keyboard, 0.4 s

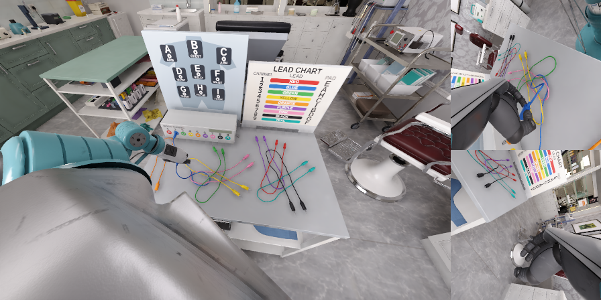R 504 423 -34, 42 91 -6, 14 0 99, 24, tips 15 27 124, 21 66 125, 4 66 125. L -191 495 355, -19 91 38, -98 -21 1, 1, tips 18 -35 105, 18 -58 108, 6 -45 63. Base. Head 43 50. Camera 602, 0 76 64, 100 0 0

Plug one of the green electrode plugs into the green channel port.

L> a20 f76 s33 e13 l10 x1 thumb -1 9 6 index -2 -8 6 middle 0 -1 -1
